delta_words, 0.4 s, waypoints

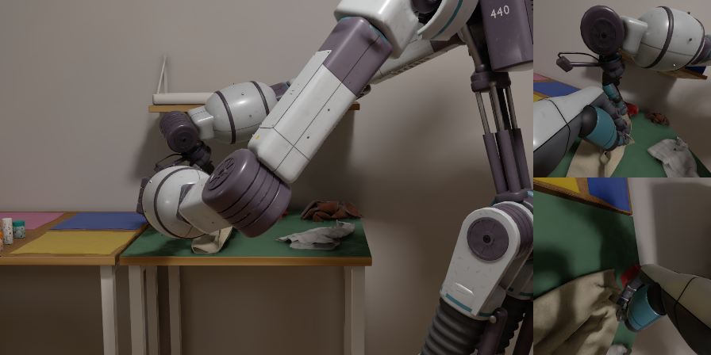R -102 353 1997, 68 74 -3, -16 19 97, 0, tips 22 52 150, 30 71 154, 6 67 153. L -110 346 1859, 72 53 45, 35 29 -89, 0, tips 21 -48 154, 31 -62 155, 6 -60 154. Base. Camera 1202, 0 14 99, 100 1 0

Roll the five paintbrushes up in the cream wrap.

R left 19 down 4 away 1 tipnear 2 ccw 2 tipright 1 open 1t501508497i500491497m500499500 L left 20 down 4 tipaway 0t502477492i498514495m501505497 B500500500
